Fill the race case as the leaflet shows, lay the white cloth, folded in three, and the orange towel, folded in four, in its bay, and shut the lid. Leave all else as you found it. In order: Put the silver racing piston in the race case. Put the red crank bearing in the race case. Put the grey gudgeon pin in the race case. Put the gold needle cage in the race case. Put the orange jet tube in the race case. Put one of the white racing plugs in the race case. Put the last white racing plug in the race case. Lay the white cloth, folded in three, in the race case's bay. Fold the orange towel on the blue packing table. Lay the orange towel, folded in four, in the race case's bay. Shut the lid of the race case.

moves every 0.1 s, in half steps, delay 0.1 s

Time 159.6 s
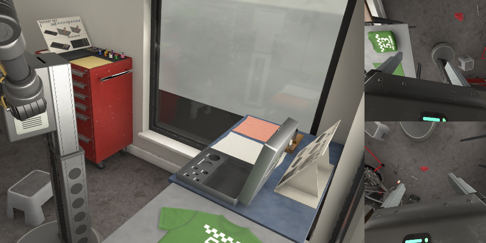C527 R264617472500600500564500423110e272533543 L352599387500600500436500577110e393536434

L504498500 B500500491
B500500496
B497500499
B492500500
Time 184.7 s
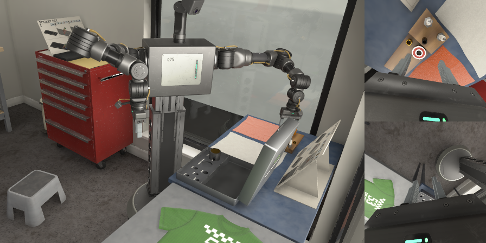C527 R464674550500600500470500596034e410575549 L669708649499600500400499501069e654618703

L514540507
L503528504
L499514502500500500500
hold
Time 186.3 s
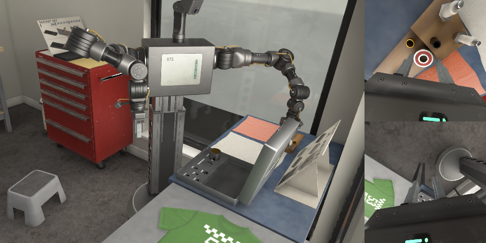C527 R463675550501600500470500596034e410575549 L671724650498600499400498499041e656618697

hold
L506518505
hold
hold
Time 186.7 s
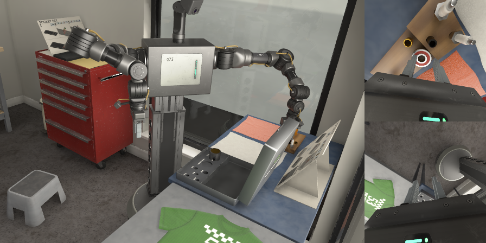C527 R463674550501600500470500596034e410575549 L671724650498600499400498499041e656618697

L506504505
L506490505503502495527
L509474505502512496500
L507462499501524498500
L505462498501526498500
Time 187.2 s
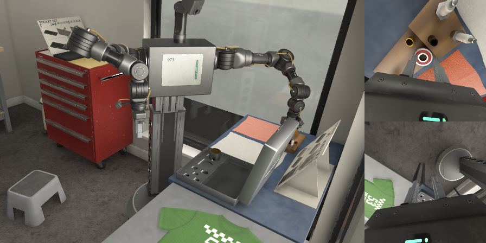C527 R465674550500600500470500596034e410575549 L672721651499600500400499504041e656618699

L505470498501522498500
L505484498501514498500
hold
hold
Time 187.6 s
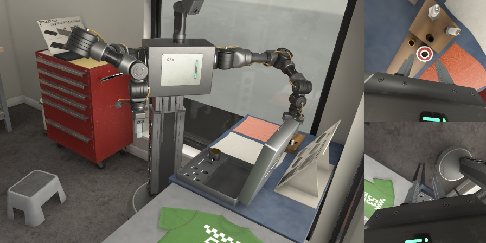C527 R464674550500600500470500596034e410575549 L673715650500600500401500517068e655617700

hold
hold
hold
hold
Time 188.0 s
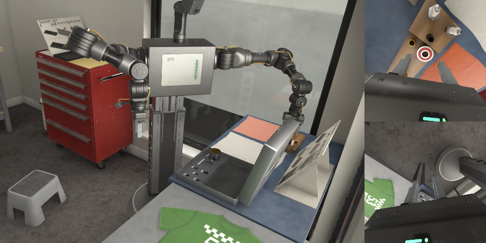C527 R464674550500600500470500596034e410575549 L673716650500600500401500517068e655617700

hold
L502514501500502500500
L502526501
L501536503500502500500
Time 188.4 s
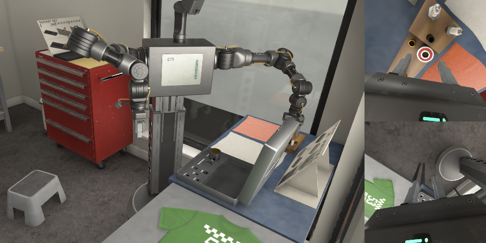C527 R464674550500600500470500596034e410575549 L674718650500600500402500518068e656617699

L500540500
L500536500
L500528500
L499514502
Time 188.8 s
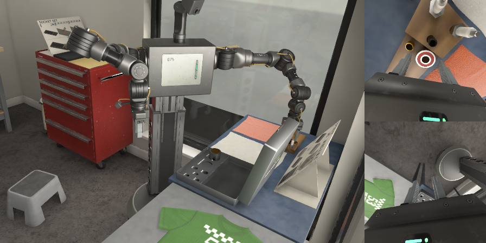C527 R464674550500600500470500596034e410575549 L674725650500600500402500519068e657618695

hold
hold
L500500500500502500473
hold
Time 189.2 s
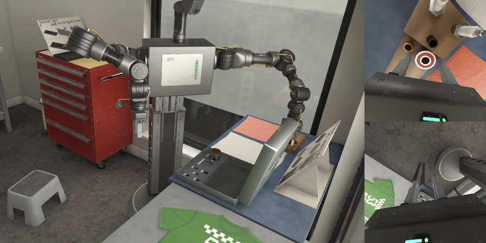C527 R464674550500600500470500596034e410575549 L674726651500600500402500519068e657618695

hold
hold
hold
hold
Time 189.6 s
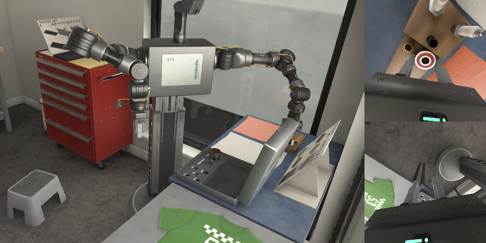C527 R464674550500600500470500596034e410575549 L674726651500600500402500519051e657618695

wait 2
L498482499
L498464499
L494442495
L484430492500504500500
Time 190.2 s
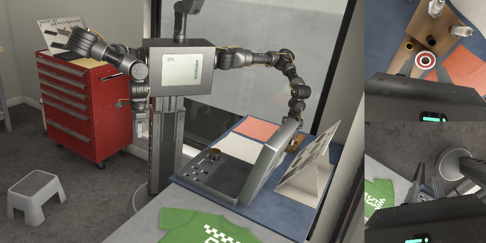C527 R464674550500600500470500596034e410575549 L673720650500600500402500519051e656617698

L468424479500508500500
L450430470502514501500
L428448457502520501500
L413468447499524502500
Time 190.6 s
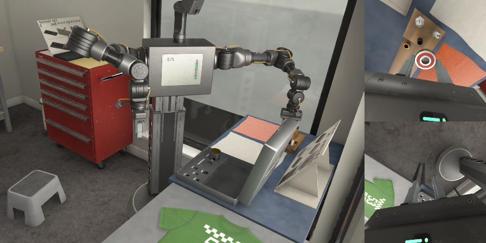C527 R464674550500600500470500596034e410575549 L664706644501600500404501528051e655616700

L405486440499526502500
L400498440500526500500
L400504440502528501500
L398504439499528502500e520498400
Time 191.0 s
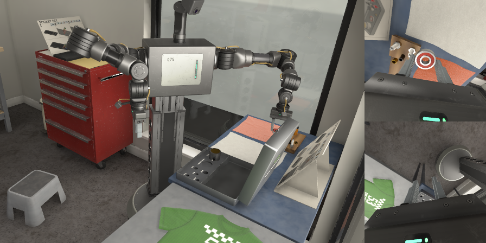C527 R464674550500600500470500596034e410575549 L644705632501600500411501546051e659616687

L398504439499528502500e516494389
L400502440499526502500e508494378
L400502440500526500500e499500365
L400502440502526501500e490496356
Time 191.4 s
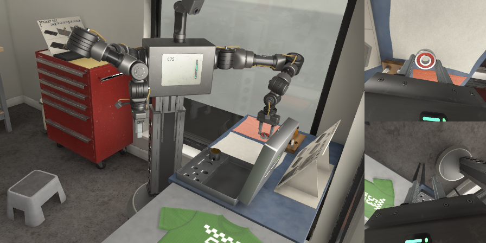C527 R464674550500600500470500596034e410575549 L624705620501600500421501562051e661615662

L400502440499528502500e475486350
L400502440499528502500e464486349
L400502440500528500500e451496349
L402502441500526500500e441504360
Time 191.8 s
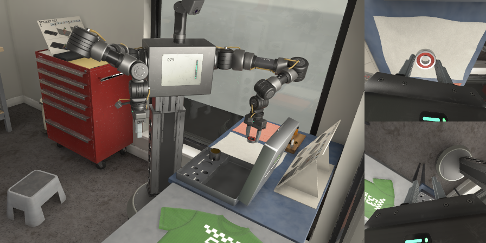C527 R464674550500600500470500596034e410575549 L604706608500600500435500576051e654613631

L400504440500526500500e424496363
L402502441500528500500e415484371
L400502440500528500500e408484381
Re500500500 L401502438499526502500e409494402
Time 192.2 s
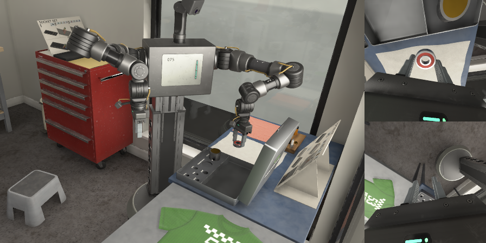C527 R464674550500600500470500596034e410575549 L583707596501600500451500587051e637612604

L402504441499526502500e408504413
L402504441500528500500e405506422
L402500441500528500500e403498430
L401504443499526502500
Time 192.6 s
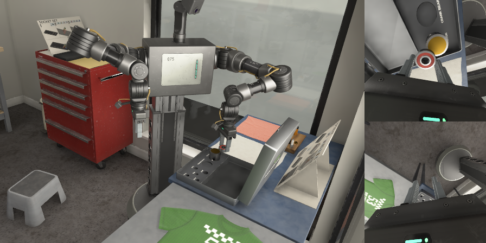C527 R464675550500600500470500596034e410575549 L563708584501600501468500595051e617612587

L409500445499524502500
L421510453500522500500
L444526465500516500500
L470544480499508502500
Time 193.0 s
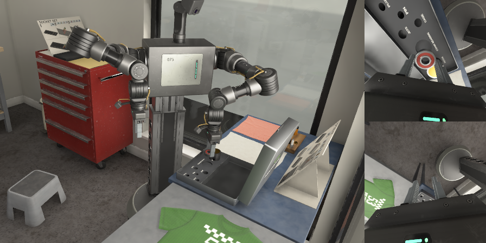C527 R464674550500600500470500596034e410575549 L547710574501600501483499598051e601615579

L488546492497504501500
L498538499
L502522501
L499512502
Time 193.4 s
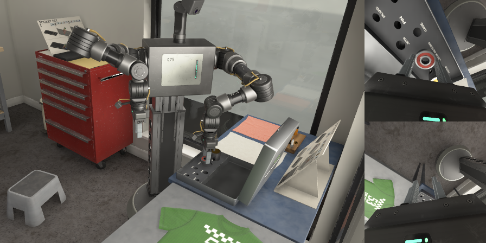C527 R464674550500600500470500596034e410575549 L546718573500600500485500599051e599621579

L500504500
L500504500
hold
hold
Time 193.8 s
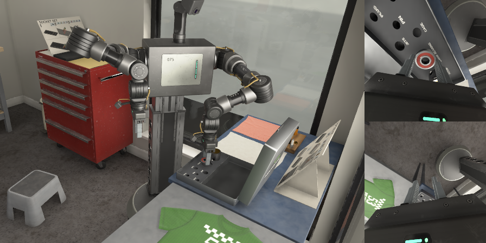C527 R464674550500600500470500596034e410575549 L545719573500600500484500599051e599622579

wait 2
L504500502
L508500502
L513502502
L513502502
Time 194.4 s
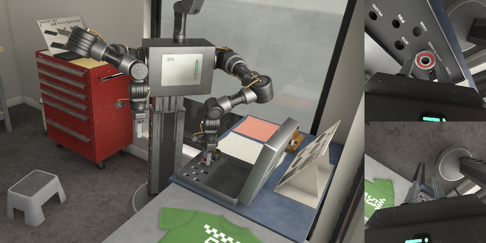C527 R464674550500600500470500596034e410575549 L546720573500600500484500599051e600622579

L508506502
L504508502
L500510500
L500510500
